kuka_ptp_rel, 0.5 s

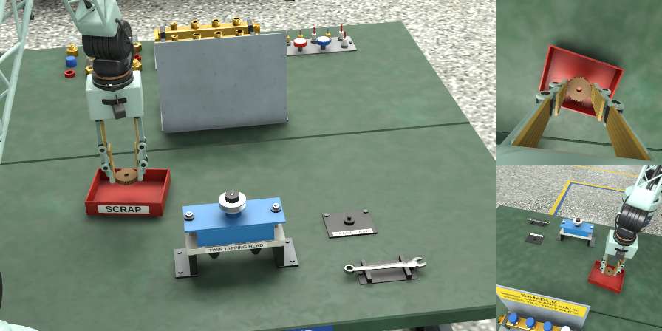R joints 56 42 110 0 28 162, 443 -599 84, 0 0 -100, 61 79 0, 51. Torso joints 156. Base. Camera -879 233 1137, 60 -56 -57, -69 -72 -3

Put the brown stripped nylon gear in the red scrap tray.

PTP_REL {A1 0.03, A2 3.65, A3 0.58, A4 -0.31, A5 -4.51, A6 0.26}
GRIP(41.9)
